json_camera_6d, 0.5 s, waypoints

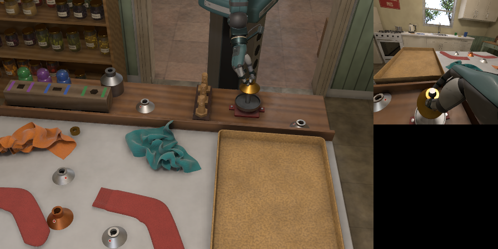R 243 -172 1624, 48 81 34, -56 58 -59, 16, tips 15 26 125, 16 69 125, 7 45 62. Base. Camera 1163, 0 -72 -70
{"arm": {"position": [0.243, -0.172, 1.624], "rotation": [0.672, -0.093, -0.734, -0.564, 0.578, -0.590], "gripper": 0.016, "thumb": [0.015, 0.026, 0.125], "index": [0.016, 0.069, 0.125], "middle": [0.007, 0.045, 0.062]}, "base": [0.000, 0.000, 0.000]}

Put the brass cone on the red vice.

{"arm": {"position": [0.242, -0.154, 1.642], "rotation": [0.672, -0.093, -0.735, -0.565, 0.576, -0.590], "gripper": 0.001, "thumb": [0.016, 0.034, 0.123], "index": [0.017, 0.062, 0.124], "middle": [0.007, 0.045, 0.062]}, "base": [0.000, 0.000, 0.000]}
